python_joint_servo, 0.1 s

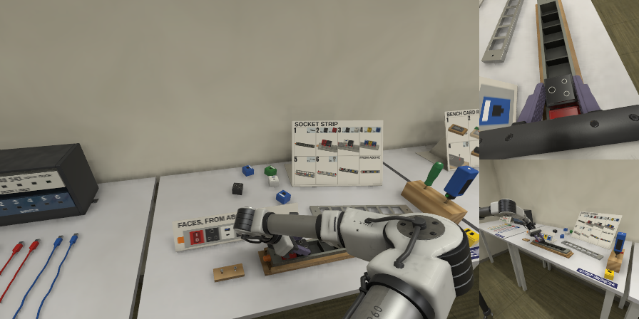R joints 69 101 -115 115 -125 102 139, 648 -301 61, -1 -78 -62, -100 1 1, 43. Torso joints 682. Base. Camera 258 -19 645, 83 -18 -53, -21 -98 0
arm.servo_j([1.210, 1.760, -2.011, 2.015, -2.188, 1.776, 2.428])
arm.gripper.move(0.043)
torso.move(0.682)
base.move(0.000, 0.000, 0.000)

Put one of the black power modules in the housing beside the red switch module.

arm.servo_j([1.207, 1.750, -2.021, 2.010, -2.198, 1.772, 2.432])
arm.gripper.move(0.033)
